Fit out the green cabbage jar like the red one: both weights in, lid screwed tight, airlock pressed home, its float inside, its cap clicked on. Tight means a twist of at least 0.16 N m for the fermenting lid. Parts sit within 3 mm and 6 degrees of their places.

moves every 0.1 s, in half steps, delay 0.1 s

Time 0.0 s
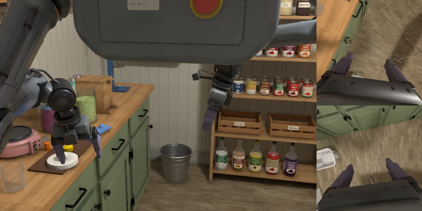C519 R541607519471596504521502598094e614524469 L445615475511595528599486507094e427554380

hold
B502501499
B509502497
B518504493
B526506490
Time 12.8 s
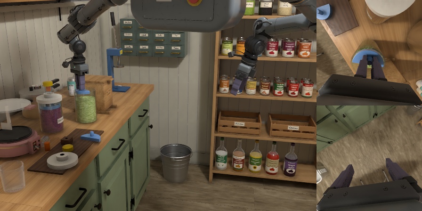C519 R588607619474596512549502587094e643524550 L400622679500600499428500570017e423528614

L499532502
L500518500502500501513
hold
L500502500
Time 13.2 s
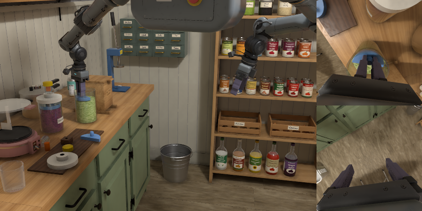C519 R588607619474596512549502587094e643523550 L400629679500600500428500570017e428530617

hold
hold
hold
hold
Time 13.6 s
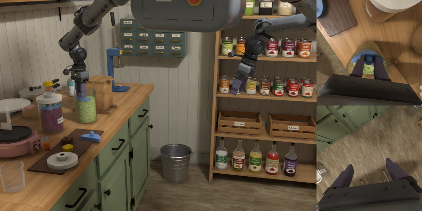C519 R588607619474596512549502587094e643523550 L400630679500600500429500570030e428530617

hold
L500486500
L499470497500498500503
L500454488503496499500
L508448476507494497500e432492434
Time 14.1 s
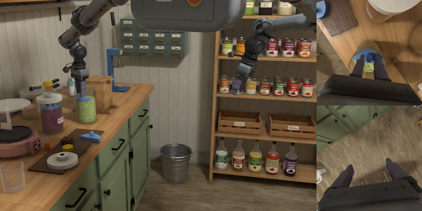C519 R588607619473596512549502587094e643524550 L400625679500600501428499569030e425530615

L512462462505494496500
L517482454506492494500
L519494451508492495500
L520500442510490495500
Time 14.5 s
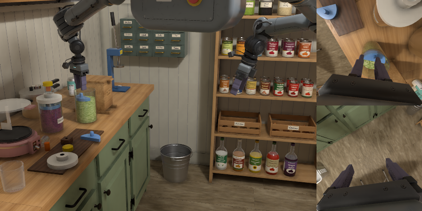C519 R588607619473596512549502587094e643524550 L403618671502600506424498565033e412529599

L526510429511488493500
L526524413511486493500
L527532411514486492500
L529534412515486491500e516544369
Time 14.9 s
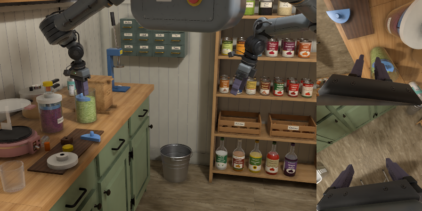C519 R588607619473596512549502587094e643524550 L408621654505599515418496557033e406534576

L529538412514484490500e535550371
L529540412514484490500e542540375
L530542415514486490500
L527544418512486491500
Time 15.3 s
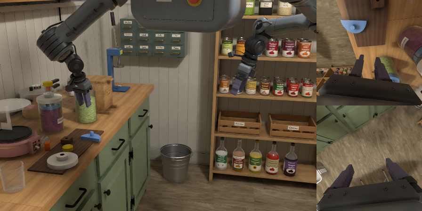C519 R588608619473596512549502587094e643524550 L414629634510596527412496547033e412543547

L528548421514486490500
L528552428514488490500
L525550445511490493500
L518540464508492495500
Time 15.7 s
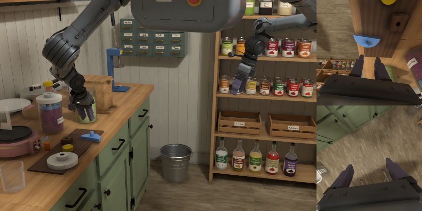C519 R588608619474596512549502587094e643524550 L420640618514592537407499537033e423546526

L508526484
L502512497501498498500
hold
L500502500
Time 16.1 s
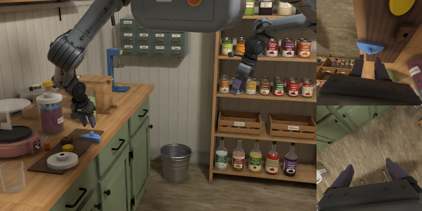C519 R588607619474596512549502587094e643524550 L422645615514591540406500534033e428548522

hold
hold
hold
L501506503
L503516507
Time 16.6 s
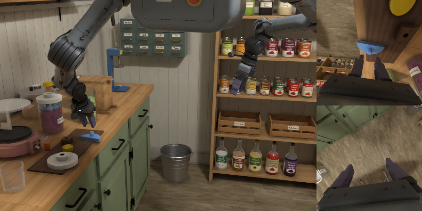C519 R588607619473596512549502587094e643524550 L422645615514591540406500534033e428548522

L505528510
L504536512
L505538510
L504532509
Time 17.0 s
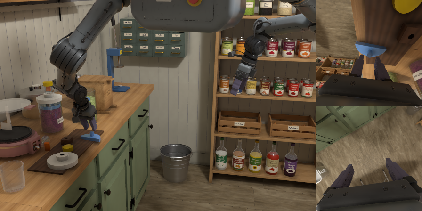C519 R588607619474596512549502587094e643524550 L423651617514591540406500534033e429551525

L505522508
L501512506
L499506502
hold
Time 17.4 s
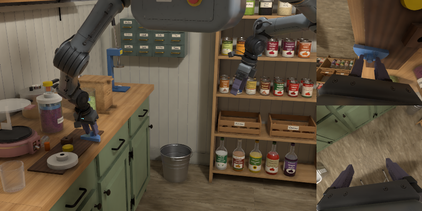C519 R588607619474596512549502587094e643524550 L424656618514591540406500534033e430553529

hold
L502498501500500500476
L500500500
hold
L500500500
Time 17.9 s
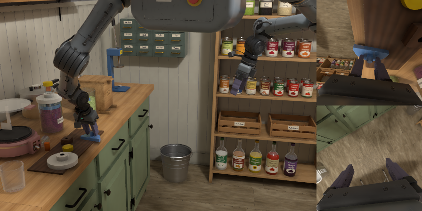C519 R588607619474596512549502587094e643524550 L424657618514591540406500534028e430554529

hold
hold
hold
hold
L500484500
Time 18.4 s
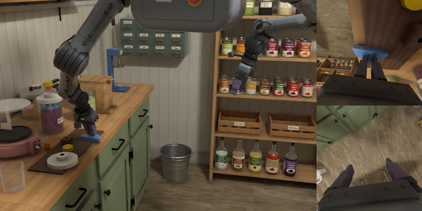C519 R588607619474596512549502587094e643524550 L424657618514591540406500534017e430554529

L499466502500502500500
L496442510500506500500
L496422518500508500500
L493412531500510500500
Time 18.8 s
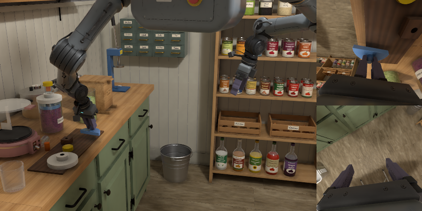C519 R588607619473596512549502587094e643524550 L424647620515591539407499537017e428551527

L491414544500512500500
L487420558500514500500
L485426569498514499500
L484434575498512499500
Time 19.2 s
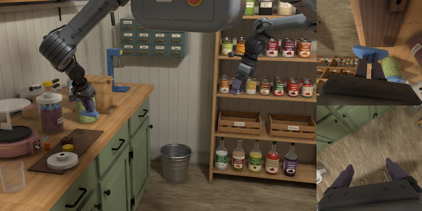C519 R588607619473596512549502587094e643524550 L421629630519591537411499546017e419545532

L484442579500512500500
L481450583500514500500
L479454586500512500500
L480458589500512500500
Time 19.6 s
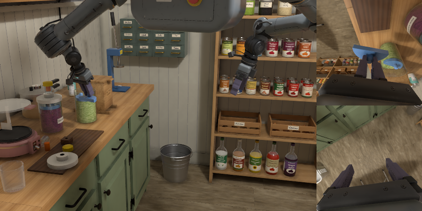C519 R588608619474596512549502587094e643524550 L417616648523591535416500554017e410541549

L482464590500512500500
L480470593502512501500
L480476593502514501500
L481488592500514500500
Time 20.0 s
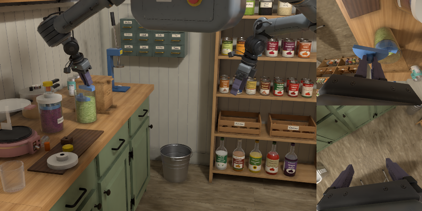C519 R588607619474596512549502587094e643524550 L413609668526591533422500562017e405535571

L482498590500512500500
L484512575503508499500
L486524553502506501500
L491524525500504500500
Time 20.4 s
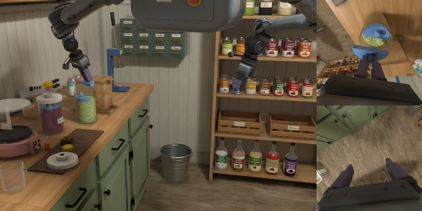C519 R588607619474596513549502587094e643524550 L409610686529590531427500568017e409527595

L495512511500502500500
L499508502
hold
hold
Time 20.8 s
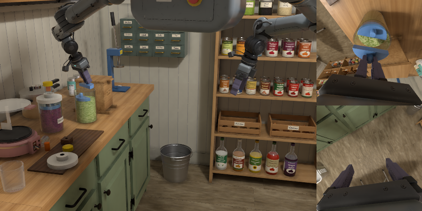C519 R588607619474596512549502587094e643524550 L408613688529591530428500570017e412527602

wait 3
L500498500
hold
hold
L500508500
L498518499
L500534500
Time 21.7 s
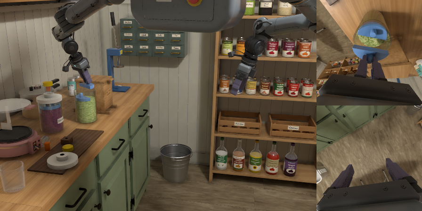C519 R588607619473596512549502587094e643524550 L408614688529591530428500570017e413527602

L500546500
L500550500500498500500
L500546500
L499532502
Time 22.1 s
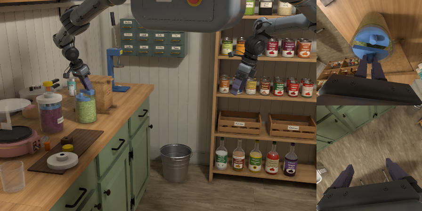C519 R588607619474596512549502587094e643524550 L409623688530591530428500569017e418530607

L499518502501500503513
hold
hold
L499498502
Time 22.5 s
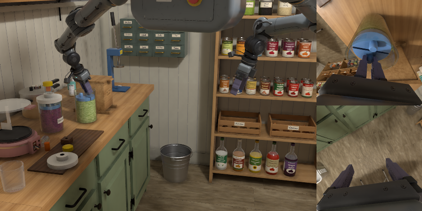C519 R588607619474596512549502587094e643524550 L409628688529591531428499569017e421531610

hold
hold
hold
hold
L500486500
